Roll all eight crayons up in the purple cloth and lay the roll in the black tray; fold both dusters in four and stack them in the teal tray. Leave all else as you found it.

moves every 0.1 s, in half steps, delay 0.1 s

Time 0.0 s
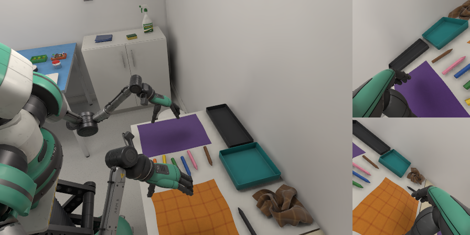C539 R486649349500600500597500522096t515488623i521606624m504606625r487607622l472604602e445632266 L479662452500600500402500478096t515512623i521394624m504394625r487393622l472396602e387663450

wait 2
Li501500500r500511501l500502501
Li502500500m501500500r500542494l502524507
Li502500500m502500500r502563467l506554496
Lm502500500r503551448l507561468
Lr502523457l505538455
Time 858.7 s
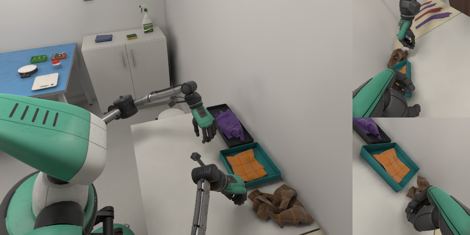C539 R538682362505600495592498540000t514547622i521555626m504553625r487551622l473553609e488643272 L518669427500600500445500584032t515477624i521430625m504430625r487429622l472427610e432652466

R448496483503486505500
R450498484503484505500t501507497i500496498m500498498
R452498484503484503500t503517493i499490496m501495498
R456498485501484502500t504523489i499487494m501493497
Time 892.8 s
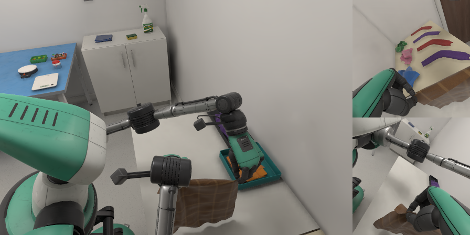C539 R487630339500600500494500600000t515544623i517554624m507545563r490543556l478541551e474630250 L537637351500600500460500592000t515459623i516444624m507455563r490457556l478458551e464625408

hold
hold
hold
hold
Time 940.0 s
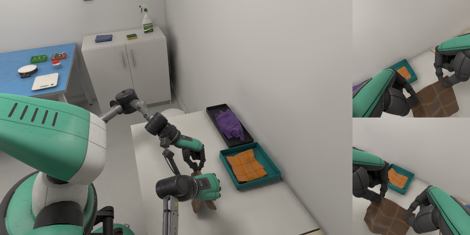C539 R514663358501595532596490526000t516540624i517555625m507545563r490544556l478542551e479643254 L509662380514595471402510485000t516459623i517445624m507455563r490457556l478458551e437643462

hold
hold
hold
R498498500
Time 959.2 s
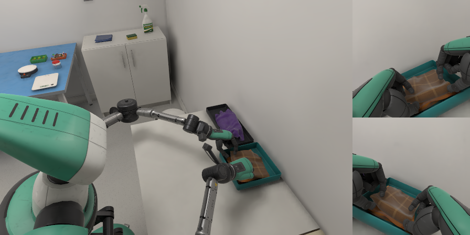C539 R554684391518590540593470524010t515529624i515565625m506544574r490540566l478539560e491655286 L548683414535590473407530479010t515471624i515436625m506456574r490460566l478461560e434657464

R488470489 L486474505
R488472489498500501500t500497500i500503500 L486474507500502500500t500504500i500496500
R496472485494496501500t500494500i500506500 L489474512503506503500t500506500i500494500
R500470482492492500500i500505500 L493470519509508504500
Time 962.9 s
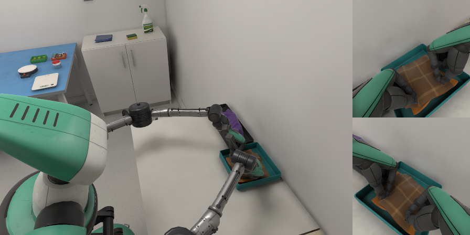C539 R557690393476594523591513540000t515541624i520550625m506544569r490540561l479539555e492650306 L553689415489594469401487495000t514458626i517447626m506456574r490460566l478461560e452652448

Rt501516495i498486494m500500497l501501498 Lt501486495i501510496m500500498r500500498l501500498
R498502500m500500497r500501497l500501498 L498502500t502480493i502516494m500500497r500500497
Rt501517494i498486493m500500497l500501498 Lt502481493i503517493m500500497l501500497
Rt503518494i502485493 Lm500500497r500500497
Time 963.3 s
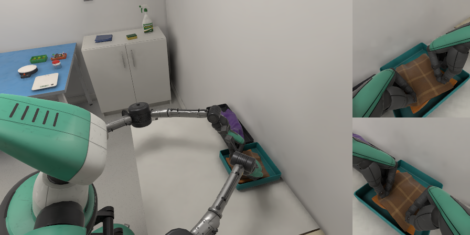C539 R556691393476594523591513540000t514540625i517549625m506544565r490541558l479540553e492650306 L552690415489594469401487495000t514455625i516446626m506456572r490460564l479461558e451652449

Rm500501498r500501499l500501499 Lm500500497r500500497l501500497
Lm500500497r500500497
Rr499501499l500501499 Lm500500497r500500497l500500498
Rr499501499 Lm500500497r500499497l500500498
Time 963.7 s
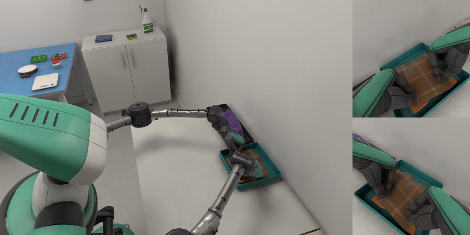C539 R556691393476594523591513540000t513542625i518550625m506545563r490542557l478541551e492651306 L552690415489594469401487495000t513456625i516447626m506456568r490460561l479461555e451652449

L500500500m500500497l500500498
R500502500r500501499 L500502500m500500497r500499498l500499498
R500504500 L500506500m500500497r500499498
R498506500 L498506500m500499498l500499499
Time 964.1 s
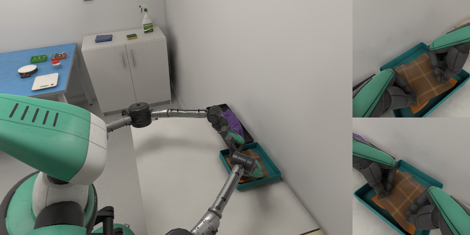C539 R556691393476594523591513540000t513542625i518550625m506545563r490543556l478542551e492651306 L552691415489594469401487495000t513456625i516447626m506456565r490459558l479460552e451652449

R498504500 L498506500r500499499l500499499
R498504500 L498506500
R500504500 L498508500m500500499r499499499l500499499
R500504500 Lr499499499
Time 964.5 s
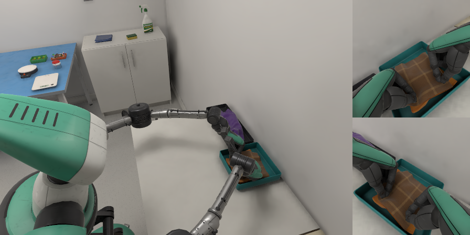C539 R556693393476594523591513540000t513542625i518550625m506545563r490543556l478542551e492651305 L552692415489594469401487495000t513456625i516447626m506455563r490458557l478459551e451653449

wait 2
L500502500
R500502500
R504502501 L504502501
R506500501 L506502501
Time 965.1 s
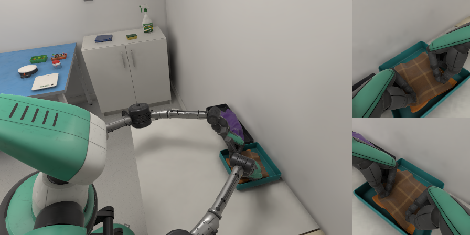C539 R556693393476594523591513540000t513542625i518550625m506545563r490543556l478542551e492652305 L552692415490594469401487495000t513456625i517447626m506455563r490457556l478458551e451653449

R508500502 L508502502
R508500500 L508502502
R508500502 L508502502
R510500502 L508502502
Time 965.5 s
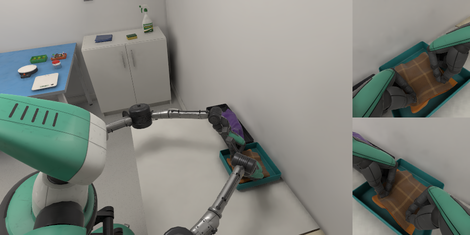C539 R557693393476594523591513540000t513542625i518550625m506545563r490543556l478542551e492651307 L553692415489594469401487495000t513456625i517447626m506455563r490457556l478458551e452653447

R510500502 L510502502
R508500502 L508502502
hold
R502500500 L502502500
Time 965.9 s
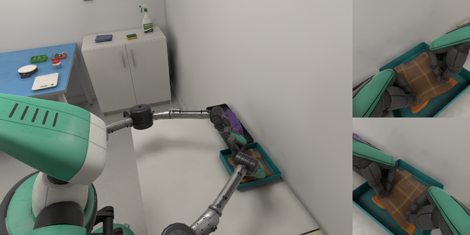C539 R559693393476594523591513540000t513542625i518550625m506545563r490543556l478542551e491651310 L555692415489594469401487495000t513456625i517447626m506455563r490457556l478458551e453653446

hold
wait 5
R502502500
hold
hold
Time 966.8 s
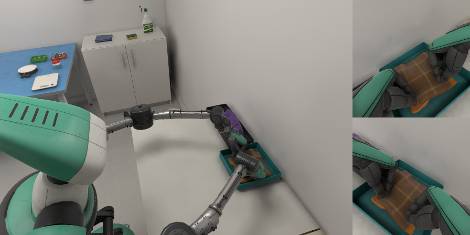C539 R560693393476594523591513540000t513542625i518550625m506545563r490543556l478542551e491651310 L555692416490594469401487495000t513456625i517447626m506455563r490457556l478458551e453653445

R500500500
R500496500t505527488i504473486m500500501r500500501l500499501 L500498500t504470487i505527487m500501501r500500501l501500501
R500490500t507540477i507461474 L500492500t507457476i508539475
R500486500t509544472i509458469 L502488500t509453471i510543470m500500501
R500482500 L500484500r500499499
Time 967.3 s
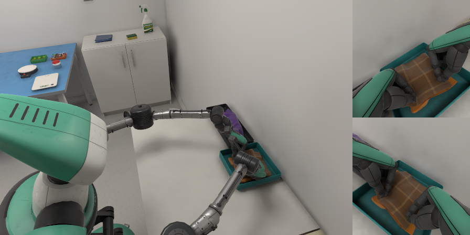C539 R560692393476594523591513540000t508550621i519539621m506545564r490543557l478541552e491651310 L555691416489594469401487495000t511454624i517448626m506455563r490458557l478458552e453653446

R499478498t512527482i505479481 L498478500t510460477i508538475r500499500
R499470496t508501499i498508503m500498504r500499502l500500502 L497470503t509487493i502513492m500502504r500500502l501502502
R499464494t504474507i494531512m500497509r500498507l501499503 L497466505t506517502i497479504m500503509r500502507l501502506
R498460493t503465508i494542515m500495509r500499505l501498506 L497466505t505530503i496472505m500502507r500503508l500501504e499478504
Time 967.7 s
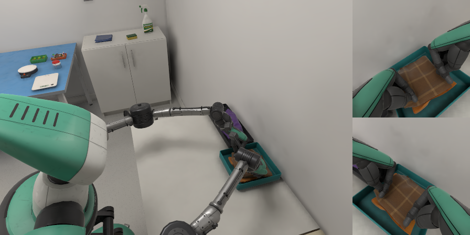C539 R560687393476594523591513540000t510559616i521525611m506547564r490542558l478541553e492649310 L555686416490594469401487495000t509447621i519459620m506455564r490457558l479459553e453651446

R495460488501500496500t502468508m500498509 L492464508501502496500i496471505l500501503
R493460480501498486500t504477505i496530508m500500504r500500502l500499504 L484458515505502487500t506524504m500501504r500501503l500500502
R488460472501496480500t504491502r500500502e507486438 L477458519509502482500t503508501
R484458471499496479500i499505500r500500502 L472456520509502480500m500501503l500500502
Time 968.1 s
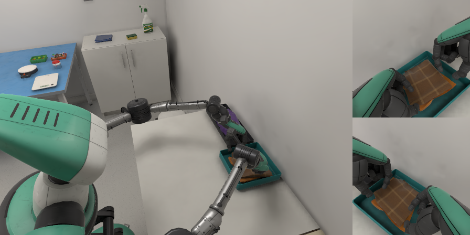C539 R559678390483596523591507541015t512526624i516567625m506544574r490541563l478539558e492646304 L553678419495596471400494496017t514475624i515431625m506457572r490460565l479461558e451648450

R486458472499498479500t502499500r500500502 L473458518509504480500m500500502
R486462472501496480500 L475460519511504482500
R486462472501496480500r500499501 L477460519509504482500
R487460470501496478500 L475458519509504482500
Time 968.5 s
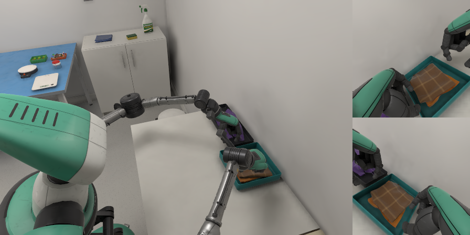C539 R557670384496597523590493543018t515524625i515570625m506544574r490541565l478539559e493643291 L548670423507597478400507498018t515477625i515430625m506457574r490460566l478461559e442646459

R489468479500498484500 L480468514508502485500
R494486490 L490484506
hold
R502502500500500500500
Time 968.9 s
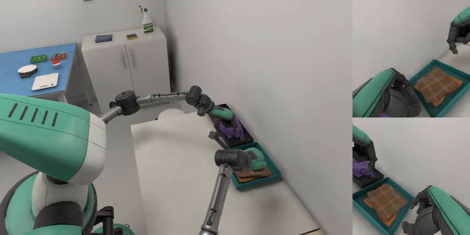C539 R555664380507597523588483544018t515524624i515570625m506544574r490540566l478539559e492642284 L545664426517597483402518500018t515477625i515429625m506457574r490460566l478461559e436646463

hold
hold
hold
R495498495t500497500i500503500 L494500501t500503500i500497501
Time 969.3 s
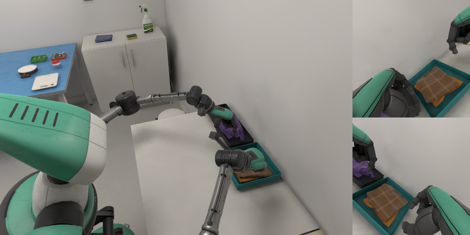C539 R555664380508597523588483544018t515524624i515570625m506544574r490540566l478539559e492642284 L545664426517597482401517500018t515477625i515429625m506457574r490460566l478461559e436646463

R491498487500498500500t500491500i500509500 L487498503t500509500i500492501
R483496475t500486500i500514500 L477496503500502498500t500514500i500487500
R475494465498498500500t500483500i499516500 L467494502502502499500t500517500i500484500
R466494455t501482500i500517500e486494449 L454492503t500518500i500483500
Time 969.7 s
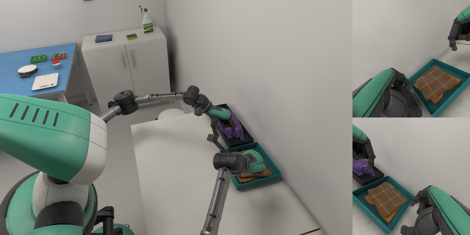C539 R553664376508597523588482545034t515513625i515581625m506544574r490540566l478539559e491642280 L541664426518597483402518501034t515487625i515419626m506457575r490460566l478461559e434646465

R457492446498498500500t500482500i500517500 L445490505502502500500t500518499i500483499
R452490437496496499500t500483498i500516498 L435490505502504500500t500517498i500484498
R449490432496496499500i500510498 L429490505504504501500e442492527
R444490427498496500500 L425488504504504501500
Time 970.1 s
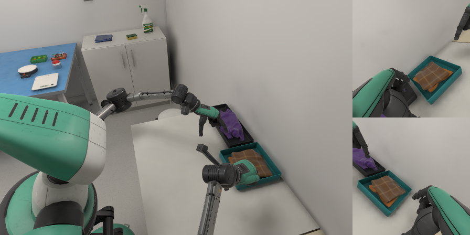C539 R543662364509597521587482546067t515491624i515603624m506544574r490540566l478539559e487642268 L529662427518597484402518503068t515510624i515397624m506457575r490460566l478461559e425646470

R441488422496496499500 L422488506504504501500
R439488419496496501500 L420488505504504501500
R441488422496496501500 L420488505504504501500
R442490424496496501500 L424488506503504503500
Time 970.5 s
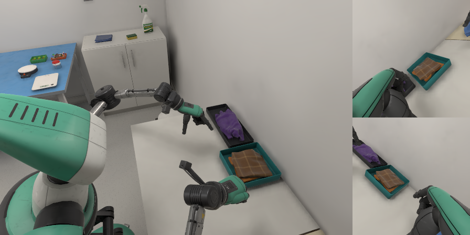C539 R532660349510598520585482549072t515488623i515606624m506544574r490540566l478539559e477642251 L514660428518598487402519505072t515513623i515394624m506457575r490460566l478461559e410644475

R446490427496496499500 L428488507501504502500
R450490434498496500500 L435490507502504500500
R456492442498496501500 L441492504502504500500
R464492452 L450494502
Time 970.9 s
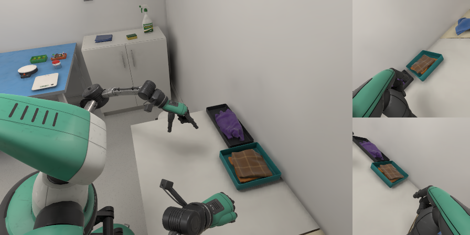C539 R519658332510598518584482551072t515488623i515606624m506544574r490540566l478539559e463643237 L497658430518598489402519508072t515513623i515394624m506457575r490460566l478461559e396643477

R473494460498498500500 L460494503501502502500
R480496472498498500500 L474496504
R487496485 L485496503
R496498493
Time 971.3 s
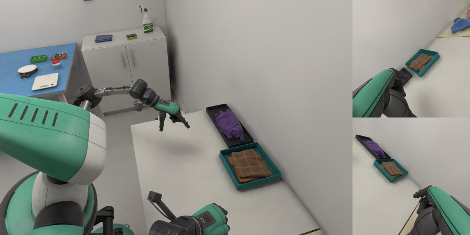C539 R513657324510598517583482553072t515488623i515606624m506544574r490540566l478539559e453642231 L489657431517598489402518509072t515513623i515394624m506457575r490460566l478461559e387643477

hold
L500500500
hold
hold
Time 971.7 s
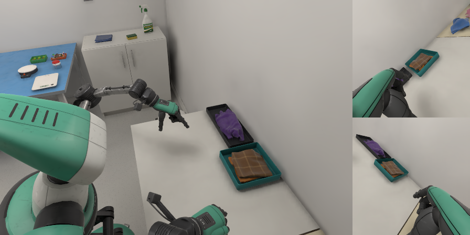C539 R513657324510598517583482553072t515488623i515606624m506544574r490540566l478539559e452642231 L489657430517598489402518510072t515513623i515394624m506457575r490460566l478461559e387642477

hold
hold
hold
hold
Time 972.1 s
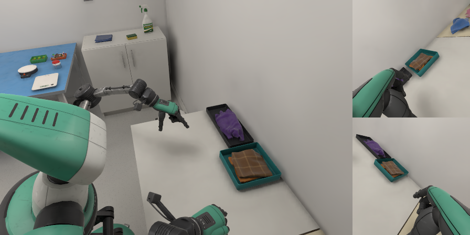C539 R513657324510598517583482553072t515488623i515606624m506544574r490540566l478539559e452642231 L489657430517598489402518510072t515513623i515394624m506457575r490460566l478461559e387642477

hold
hold
hold
hold
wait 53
done
